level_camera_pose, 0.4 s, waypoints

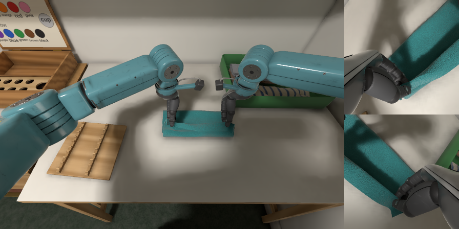R 186 455 325, -1 85 -53, 2 53 85, 0, tips 17 42 123, 20 57 125, 5 57 124. L -1 456 329, -1 85 -53, -2 -53 -85, 2, tips 16 -40 123, 20 -57 124, 5 -57 124. Base. Head 0 52. Camera 520, 0 78 62, 100 0 0
R547614331499585447502553585000t500500500i500500500m500500500 L500614332499585447498447415002t500500500i500500500m500500500 B500500500 E500500

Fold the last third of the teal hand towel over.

R547616335499577437502563577000t502520491i499485494m500494497 L500616335499577436498436423000t502478490i500514494m500507497
